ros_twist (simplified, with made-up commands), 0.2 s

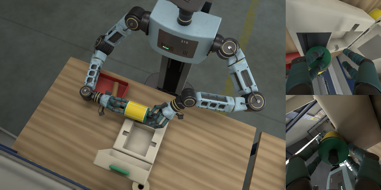R 452 -139 132, -3 100 0, -58 -2 -82, 67, tips 18 -41 131, 19 42 131, -19 41 131, -19 -40 131. L 471 25 162, 52 -54 -66, 86 35 38, 46, tips 19 31 131, 19 -31 131, -19 -31 131, -19 32 131. Base. Camera 864 110 1315, -39 -15 -91, -38 92 2

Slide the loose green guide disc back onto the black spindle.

right_twist: {linear: {x: 0.000, y: 0.000, z: 0.000}, angular: {x: 0.00, y: 0.00, z: 0.00}}
right_gripper: {position: 0.075}
right_thumb: {thumb_x: 0.000, thumb_y: -0.033, thumb_z: 0.000}
right_index: {index_x: 0.000, index_y: 0.036, index_z: 0.000}
right_middle: {middle_x: 0.000, middle_y: 0.036, middle_z: 0.000}
right_ring: {ring_x: 0.000, ring_y: -0.040, ring_z: 0.000}
left_twist: {linear: {x: -0.062, y: 0.010, z: 0.087}, angular: {x: 0.39, y: 0.17, z: -0.05}}
left_gripper: {position: 0.051}
left_thumb: {thumb_x: 0.000, thumb_y: 0.021, thumb_z: -0.002}
left_index: {index_x: 0.000, index_y: -0.024, index_z: 0.000}
left_middle: {middle_x: 0.000, middle_y: -0.021, middle_z: 0.000}
left_ring: {ring_x: 0.000, ring_y: 0.020, ring_z: 0.000}
cmd_vel: {linear: {x: 0.000, y: 0.000}, angular: {z: 0.00}}
